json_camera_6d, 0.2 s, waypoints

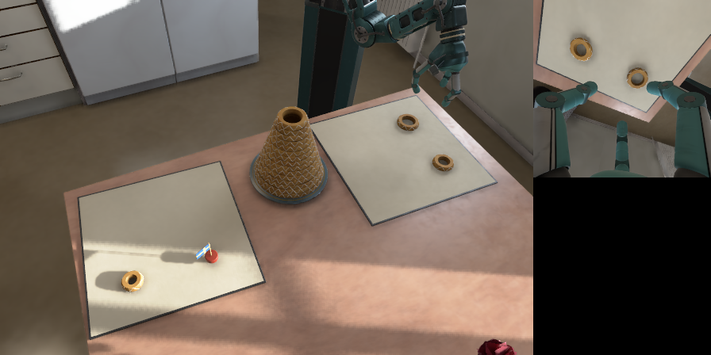R 481 -247 1198, 0 63 77, -32 -73 60, 82, tips 0 -50 153, 43 25 152, -42 24 152. Base. Camera 948, 0 -63 -78
{"arm": {"position": [0.481, -0.247, 1.198], "rotation": [-0.946, 0.248, -0.209, -0.324, -0.732, 0.599], "gripper": 0.082, "thumb": [0.000, -0.050, 0.153], "index": [0.043, 0.025, 0.152], "middle": [-0.042, 0.024, 0.152]}, "base": [0.000, 0.000, 0.000]}

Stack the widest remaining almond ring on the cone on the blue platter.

{"arm": {"position": [0.470, -0.231, 1.248], "rotation": [-0.943, 0.255, -0.214, -0.333, -0.730, 0.597], "gripper": 0.083, "thumb": [0.000, -0.050, 0.153], "index": [0.043, 0.025, 0.152], "middle": [-0.042, 0.025, 0.152]}, "base": [0.000, 0.000, 0.000]}
